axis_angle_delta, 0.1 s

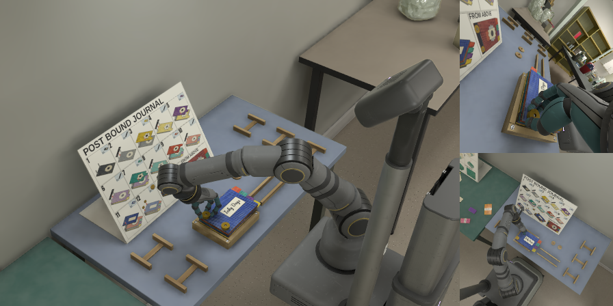R 416 163 59, 0 -1 -100, -39 -92 0, 13, tips 11 25 104, 21 47 104, 3 54 106. Base. Camera -306 1083 1264, 44 -63 -64, -80 -60 4

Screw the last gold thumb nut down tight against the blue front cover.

position: -0.4 0.2 -0.2; rotation: 0.53 0.67 -0.52 0.5; gripper: 1.4; thumb: 0.0 -0.1 0.0; index: 0.0 0.0 0.0; middle: 0.0 0.2 0.0
base: 0.0 0.0 0.0
